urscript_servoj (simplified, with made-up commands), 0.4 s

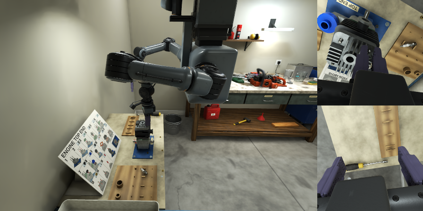R joints 120 71 -123 119 -71 17 48, 400 -325 302, 0 26 -97, 100 0 0, 94. L joints 103 11 -112 125 -66 0 37, 306 26 232, 0 0 -100, -26 96 0, 10. Torso joints 722. Base. Camera 228 833 772, 1 -89 -46, -100 -2 0
right: servoj([2.0967, 1.2463, -2.1468, 2.0804, -1.2383, 0.2880, 0.8341])
right: rq_move(0)
left: servoj([1.8063, 0.1836, -1.9567, 2.1780, -1.1587, -0.0022, 0.6447])
left: rq_move(227)
set_torso([0.722])
set_base([0.000, 0.000, 0.0000])

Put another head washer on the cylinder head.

left: servoj([1.8061, 0.1794, -1.9561, 2.1709, -1.1620, 0.0083, 0.6425])
left: rq_move(186)
